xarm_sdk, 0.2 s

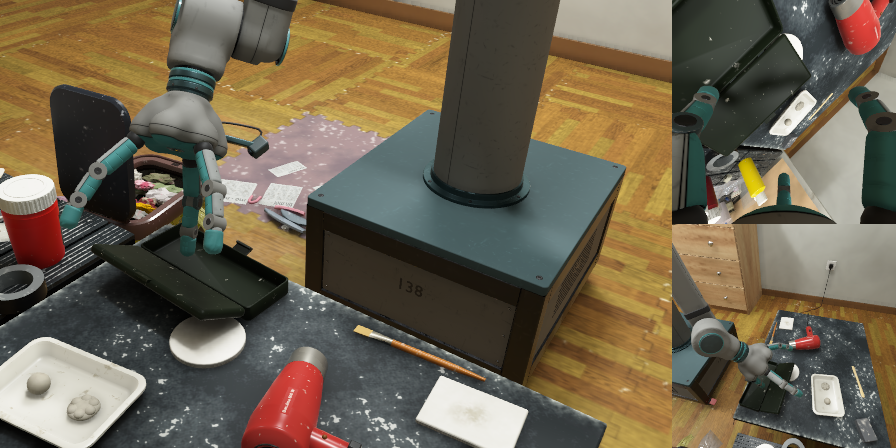R 664 -167 122, 62 22 -75, 71 25 66, 184, tips 0 -106 179, 91 53 179, -91 53 179. Camera 1158 397 622, -71 -44 -55, -55 84 4
arm.set_servo_cartesian([663.6, -167.2, 122.4, 138.6, 0.0, 109.8])
arm.set_gripper_position(850)
arm.move_thumb(0.0, -106.1, 178.8)
arm.move_index(91.1, 52.7, 178.6)
arm.move_middle(-91.4, 52.6, 178.8)

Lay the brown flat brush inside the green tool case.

arm.set_servo_cartesian([661.5, -161.4, 126.0, 139.4, -1.7, 109.8])
arm.set_gripper_position(783)
arm.move_thumb(0.0, -93.1, 178.8)
arm.move_index(80.1, 46.7, 178.6)
arm.move_middle(-80.4, 46.6, 178.8)
